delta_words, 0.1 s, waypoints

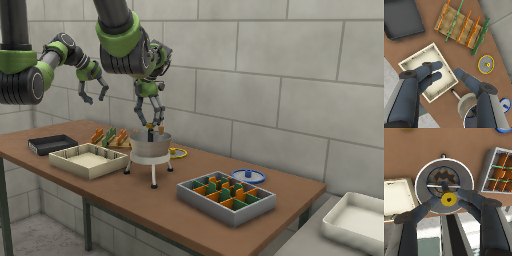R -138 292 1210, 12 99 -9, 80 -15 -57, 37, tips 0 -27 146, 12 26 147, -12 27 146. L -366 244 1364, 7 92 37, 95 -18 26, 22, tips 0 20 145, 12 -19 146, -12 -19 146. Base. Camera 497, 1 25 97, 100 -3 0

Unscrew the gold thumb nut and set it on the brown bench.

R right 2 cw 47t500500500i500499500m500500500 L right 0 tipaway 0 close 1t500500500i500501499m500501499 B500500500
